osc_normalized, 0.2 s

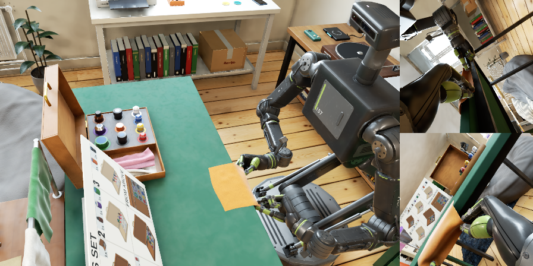R 407 29 734, 71 70 9, 70 -71 -1, 0, tips 15 42 125, 24 50 126, 6 49 125, -10 43 56, -22 41 51. L 407 171 737, 86 -50 -10, 51 86 0, 0, tips 15 -42 126, 25 -50 126, 7 -50 127, -10 -43 56, -22 -42 51. Base. Camera 837 669 1635, -27 -67 -69, -95 30 8

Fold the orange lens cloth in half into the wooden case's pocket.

[-0.039, -0.002, 0.096, 0.000, 0.000, 0.000, 1.00, 0.000, 0.000, 0.000, 0.000, 0.000, 0.000, 0.000, 0.000, 0.000, 0.000, 0.000, 0.000, 0.000, 0.000, 0.000, -0.036, 0.000, 0.102, 0.000, 0.000, 0.000, 1.00, 0.000, 0.000, 0.000, 0.000, 0.000, 0.000, 0.000, 0.000, 0.000, 0.000, 0.000, 0.000, 0.000, 0.000, 0.000, 0.000, 0.000, 0.000]
